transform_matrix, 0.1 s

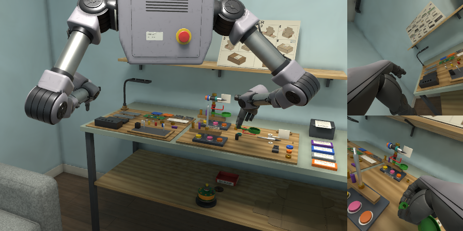R 331 -403 894, 10 27 -96, 94 -35 0, 17, tips 15 31 124, 22 62 125, 5 63 126, -12 42 56, -27 39 52. L 339 310 1030, 50 0 -86, -86 0 -50, 96, tips 15 12 123, 26 -105 124, 5 -106 125, -16 -106 122, -40 -102 103. Base. Camera -1011 89 1377, 95 -12 -30, -12 -99 2
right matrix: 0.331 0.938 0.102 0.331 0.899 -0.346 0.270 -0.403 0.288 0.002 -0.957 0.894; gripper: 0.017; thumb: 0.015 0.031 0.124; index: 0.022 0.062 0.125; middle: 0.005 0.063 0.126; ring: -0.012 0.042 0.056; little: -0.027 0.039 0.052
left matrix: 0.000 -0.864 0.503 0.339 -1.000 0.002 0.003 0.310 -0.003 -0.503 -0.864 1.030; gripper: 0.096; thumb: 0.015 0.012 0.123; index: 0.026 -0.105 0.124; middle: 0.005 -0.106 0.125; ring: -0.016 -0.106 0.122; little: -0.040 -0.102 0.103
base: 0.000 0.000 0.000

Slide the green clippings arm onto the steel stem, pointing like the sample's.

right matrix: 0.329 0.939 0.101 0.349 0.898 -0.344 0.273 -0.371 0.291 0.001 -0.957 0.937; gripper: 0.002; thumb: 0.016 0.045 0.120; index: 0.022 0.056 0.124; middle: 0.005 0.055 0.123; little: -0.027 0.040 0.051
